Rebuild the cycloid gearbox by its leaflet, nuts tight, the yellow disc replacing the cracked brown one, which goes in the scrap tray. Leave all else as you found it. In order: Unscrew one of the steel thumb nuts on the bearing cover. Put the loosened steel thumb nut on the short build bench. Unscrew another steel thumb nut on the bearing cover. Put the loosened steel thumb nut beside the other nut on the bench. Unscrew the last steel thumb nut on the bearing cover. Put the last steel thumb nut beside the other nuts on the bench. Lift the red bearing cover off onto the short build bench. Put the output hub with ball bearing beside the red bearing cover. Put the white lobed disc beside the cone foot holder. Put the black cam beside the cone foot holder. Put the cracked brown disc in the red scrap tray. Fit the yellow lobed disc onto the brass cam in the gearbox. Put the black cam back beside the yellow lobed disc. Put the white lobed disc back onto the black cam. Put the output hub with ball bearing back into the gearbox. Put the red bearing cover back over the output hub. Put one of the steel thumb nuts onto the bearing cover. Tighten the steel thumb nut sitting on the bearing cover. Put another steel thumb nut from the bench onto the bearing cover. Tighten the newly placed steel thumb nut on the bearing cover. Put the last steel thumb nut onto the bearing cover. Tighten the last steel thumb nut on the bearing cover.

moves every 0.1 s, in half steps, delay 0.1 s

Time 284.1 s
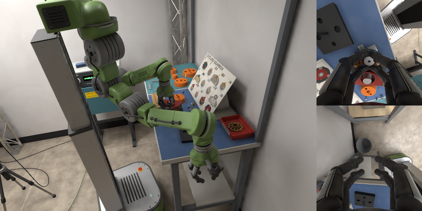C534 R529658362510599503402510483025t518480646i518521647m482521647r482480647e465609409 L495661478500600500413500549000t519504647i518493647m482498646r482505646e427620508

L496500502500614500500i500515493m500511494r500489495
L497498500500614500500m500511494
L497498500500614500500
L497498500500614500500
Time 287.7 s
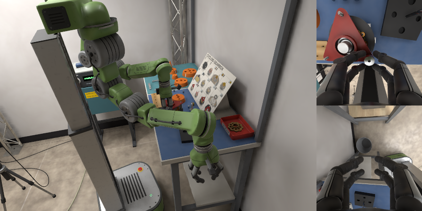C534 R529658362510599503402510483025t518480646i518521647m482521647r482480647e465609409 L495661478500600500537500407015t519515646i518484647m482484646r482515647e424608509

L497500500500386500500
L497500500500386500500
L497498500500384500500
L497498500500384500500
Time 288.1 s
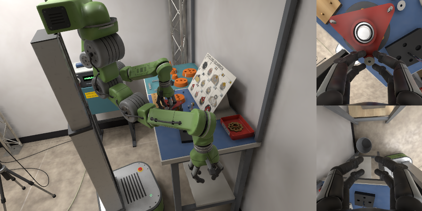C534 R529658362510599503402510483025t518480646i518521647m482521647r482480647e465609409 L495661478500600500594500467014t519515646i518485647m482485646r482515647e425612508

L497500500500386500500
L499500502500386500500
L499498502500386500500
L497498500500386500500
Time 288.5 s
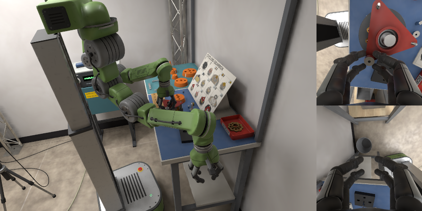C534 R529658362510599503402510483025t518480646i518521647m482521647r482480647e465609409 L495661478500600500592500539014t519515646i518485647m482485646r482515647e426615508

L496500502500384500500
L497500503500384500500
L499500502500386500500
L497498500500386500500
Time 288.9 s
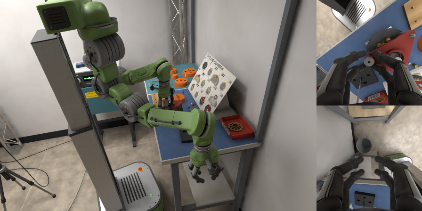C534 R529658362510599503402510483025t518480646i518521647m482521647r482480647e465609409 L495661478500600500522500598014t519515646i518485647m482485646r482515647e427620508

L497498500500386500500
L497500500500386500500e504506498
L499500502500384500500
L496500502500384500500e501502498
